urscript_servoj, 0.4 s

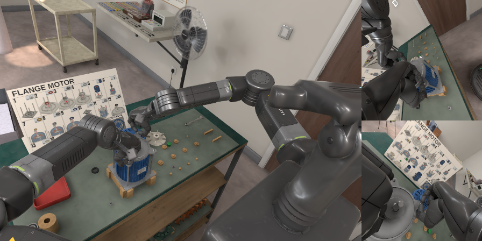R joints 103 27 -104 98 65 -64 70, 533 -52 1045, -1 -1 -100, 99 17 -1, 0, tips 17 35 106, 19 55 108, 7 43 68, -10 41 61, -22 40 55. L joints 101 39 -101 105 104 -48 -13, 436 49 1045, 0 1 -100, -26 97 1, 0, tips 17 -35 106, 19 -56 108, 7 -43 68, -10 -41 61, -21 -40 55. Torso joints 350. Base. Camera -4 337 1664, 52 -59 -62, -64 -75 17
servoj([1.7980, 0.4756, -1.8220, 1.7162, 1.1369, -1.1159, 1.2213]) # right
rq_move(255) # right
set_thumb([0.017, 0.035, 0.106]) # right
set_index([0.019, 0.055, 0.108]) # right
set_middle([0.007, 0.043, 0.068]) # right
set_ring([-0.010, 0.041, 0.061]) # right
set_little([-0.022, 0.040, 0.055]) # right
servoj([1.7575, 0.6852, -1.7660, 1.8376, 1.8144, -0.8296, -0.2343]) # left
rq_move(255) # left
set_thumb([0.017, -0.035, 0.106]) # left
set_index([0.019, -0.056, 0.108]) # left
set_middle([0.007, -0.043, 0.068]) # left
set_ring([-0.010, -0.041, 0.061]) # left
set_little([-0.021, -0.040, 0.055]) # left
set_torso([0.350])
set_base([0.000, 0.000, 0.0000])

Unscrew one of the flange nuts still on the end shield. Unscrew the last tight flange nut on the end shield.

servoj([1.7470, 0.5669, -1.7754, 1.6244, 1.4769, -0.8342, 0.3825]) # right
set_thumb([0.018, 0.044, 0.102]) # right
set_index([0.020, 0.047, 0.103]) # right
set_middle([0.007, 0.045, 0.066]) # right
set_ring([-0.010, 0.042, 0.059]) # right
set_little([-0.022, 0.040, 0.053]) # right
servoj([1.9416, 0.6520, -1.9661, 2.0378, 1.2819, -0.7936, 0.8195]) # left
set_thumb([0.019, -0.044, 0.102]) # left
set_index([0.021, -0.048, 0.104]) # left
set_middle([0.007, -0.044, 0.065]) # left
set_ring([-0.011, -0.042, 0.058]) # left
set_little([-0.021, -0.041, 0.052]) # left
set_torso([0.349])
set_base([0.000, 0.000, -0.0002])
